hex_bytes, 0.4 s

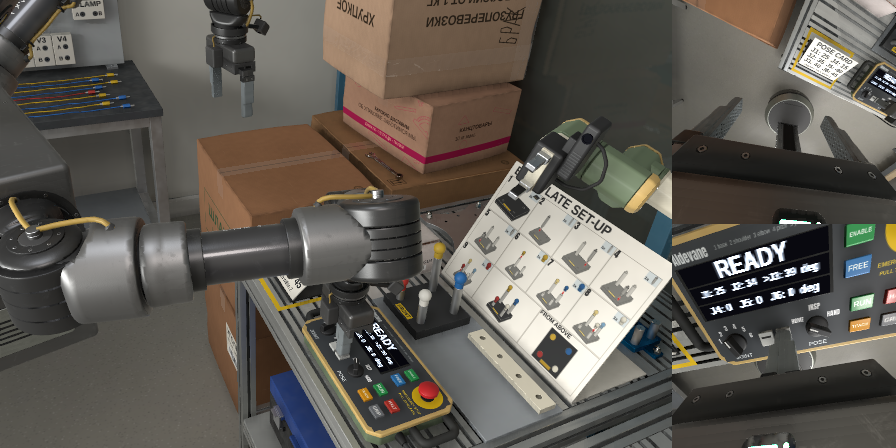R 62 805 865, 0 100 0, 44 0 -90, 0. L -180 485 1218, 0 100 0, 61 0 -79, 110. Base. Camera 862, 3 53 85, 100 -6 0

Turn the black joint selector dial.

7FE7A97287F4817655A2E800800800800800800000800800800
